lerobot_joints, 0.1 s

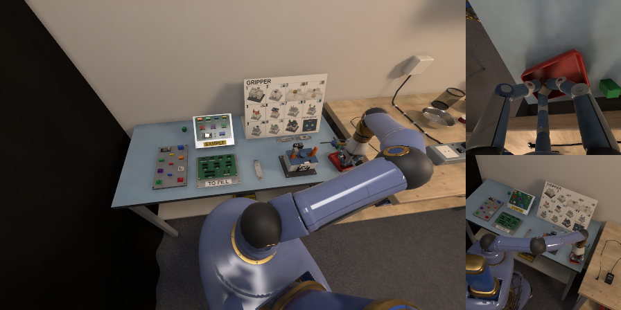R joints -72 -62 -127 73 -57 73 18, 126 -563 35, -14 0 -99, 38 -92 -5, 13, tips 0 -13 145, 14 7 146, -14 7 146. Torso joints 535. Base. Camera 4 115 699, 51 -28 -81, -48 -88 0
{"j1.pos": -72.2, "j2.pos": -62.3, "j3.pos": -126.5, "j4.pos": 73.3, "j5.pos": -56.8, "j6.pos": 73.3, "j7.pos": 17.9, "grip.pos": 9, "thumb_x.pos": 0.0, "thumb_y.pos": -13.1, "thumb_z.pos": 144.8, "index_x.pos": 13.6, "index_y.pos": 6.6, "index_z.pos": 145.7, "middle_x.pos": -13.6, "middle_y.pos": 6.9, "middle_z.pos": 145.7, "t1.pos": 534.9, "forward.pos": 0.0, "left.pos": 0.0, "turn_left.pos": 0.0}

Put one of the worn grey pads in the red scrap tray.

{"j1.pos": -72.1, "j2.pos": -62.4, "j3.pos": -126.6, "j4.pos": 73.4, "j5.pos": -57.0, "j6.pos": 73.1, "j7.pos": 18.0, "grip.pos": 0, "thumb_x.pos": 0.0, "thumb_y.pos": -9.1, "thumb_z.pos": 142.8, "index_x.pos": -4.4, "index_y.pos": 3.6, "index_z.pos": 136.7, "middle_x.pos": 4.1, "middle_y.pos": 2.3, "middle_z.pos": 136.7, "t1.pos": 534.9, "forward.pos": 0.1, "left.pos": 0.0, "turn_left.pos": 0.0}
